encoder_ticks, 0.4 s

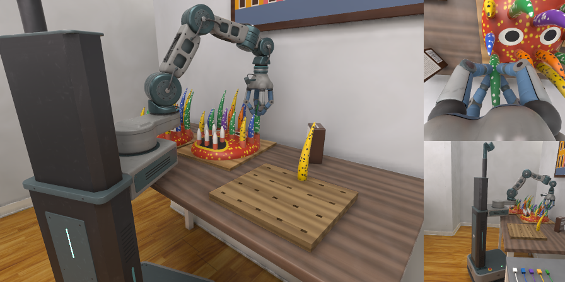R joints 7 38 25 90 0 68 -69, 513 -308 970, -3 3 -100, 92 40 -2, 17, tips 0 -17 156, 19 0 157, 0 19 156, -17 0 157. Torso joints 587. Base. Camera -567 -506 1203, 88 34 -32, 35 -94 -3
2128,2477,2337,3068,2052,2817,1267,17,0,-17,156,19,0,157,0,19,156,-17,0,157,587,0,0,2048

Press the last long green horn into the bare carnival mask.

2125,2480,2349,3083,2052,2790,1266,2,0,2,145,-13,0,135,1,-12,136,15,0,135,587,0,0,2048
